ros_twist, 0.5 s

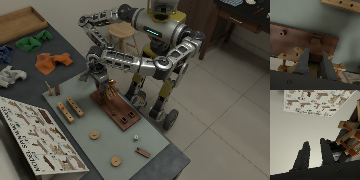R 446 -163 183, 96 22 20, -11 88 -46, 24. L 499 -52 144, 3 0 -100, -22 -97 -1, 25. Base. Camera 944 473 938, -52 -36 -77, -59 81 2

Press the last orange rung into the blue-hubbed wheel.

right_twist: {linear: {x: 0.151, y: -0.049, z: -0.025}, angular: {x: 0.02, y: 0.98, z: 0.13}}
right_gripper: {position: 0.024}
left_twist: {linear: {x: 0.000, y: 0.000, z: 0.000}, angular: {x: 0.00, y: 0.00, z: 0.00}}
left_gripper: {position: 0.000}
cmd_vel: {linear: {x: 0.000, y: 0.000}, angular: {z: 0.000}}
